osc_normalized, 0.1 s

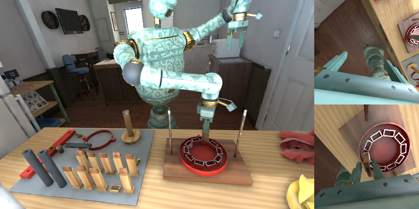R 521 -118 136, -1 1 -100, 46 -89 -1, 30. L 399 256 427, 0 0 -100, 0 -100 0, 110. Base. Camera 819 -569 543, -74 49 -47, 59 80 -9

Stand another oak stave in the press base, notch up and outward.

[-0.001, 0.000, 0.045, 0.000, 0.000, 0.000, 0.46, 0.000, 0.000, 0.000, 0.000, 0.000, 0.000, -1.00, 0.000, 0.000, 0.000]
